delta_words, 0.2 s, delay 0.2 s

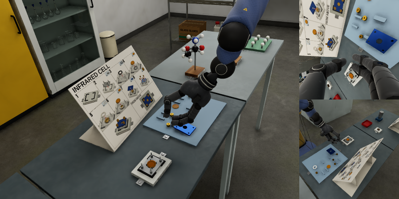R 27 568 697, -65 76 6, 75 65 -16, 14, tips 0 -19 176, 15 18 178, -15 18 178. Camera 684, -6 57 82, 100 10 0

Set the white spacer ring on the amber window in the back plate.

R right 64 away 105 tipaway 14 ccw 9 tipright 3 close 1t500501500i500500500m500500500
